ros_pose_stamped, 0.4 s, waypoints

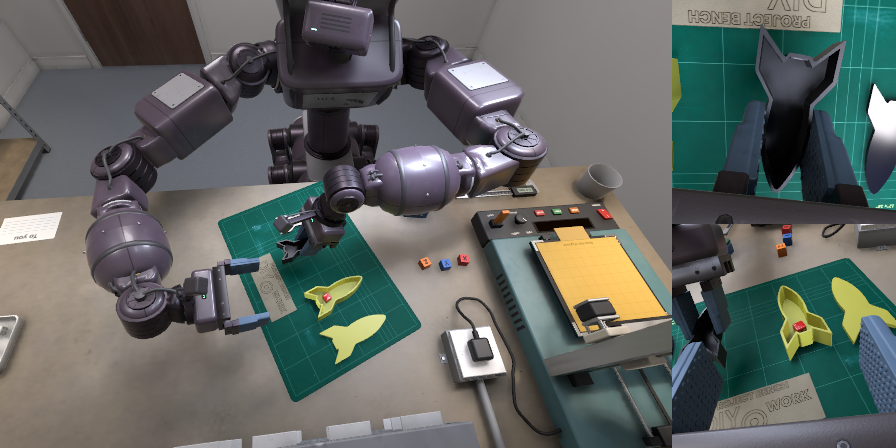R 801 -213 127, -17 96 -22, 98 18 0, 94. L 679 -118 67, 12 -43 -90, -97 -24 -1, 27. Camera 1022 -121 682, -53 10 -84, 11 99 4
right_pose: {position: {x: 0.8013, y: -0.2130, z: 0.1272}, orientation: {x: -0.500, y: -0.599, z: -0.403, w: 0.479}}
right_gripper: {position: 0.0937}
left_pose: {position: {x: 0.6791, y: -0.1176, z: 0.0666}, orientation: {x: 0.768, y: -0.599, z: 0.182, w: 0.135}}
left_gripper: {position: 0.0269}

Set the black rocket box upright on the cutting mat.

right_pose: {position: {x: 0.8083, y: -0.2122, z: 0.1297}, orientation: {x: -0.502, y: -0.596, z: -0.405, w: 0.479}}
left_pose: {position: {x: 0.6774, y: -0.1207, z: 0.0219}, orientation: {x: 0.770, y: -0.602, z: 0.170, w: 0.126}}
left_gripper: {position: 0.0000}
